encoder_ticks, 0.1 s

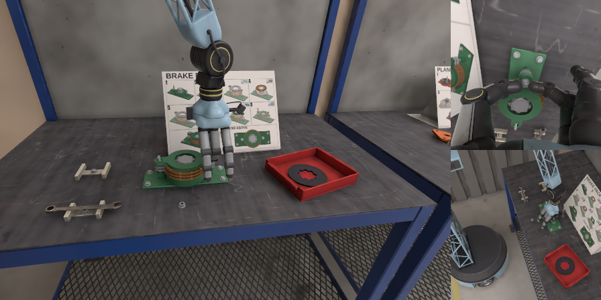R joints 22 72 -20 90 46 27 105, 616 -408 78, 1 1 -100, -100 -6 -1, 9, tips 0 -18 158, 30 95 176, 0 14 160, -30 94 177. Torso joints 892. Base. Camera -1 -283 447, 84 -24 -49, -25 -97 4
2298,2863,1821,3066,2571,2360,3247,9,0,-18,158,30,95,176,0,14,160,-30,94,177,892,0,0,2048

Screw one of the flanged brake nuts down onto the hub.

2315,2859,1841,3065,2535,2350,3162,0,0,-17,158,30,95,176,0,13,160,-30,94,177,892,0,0,2048
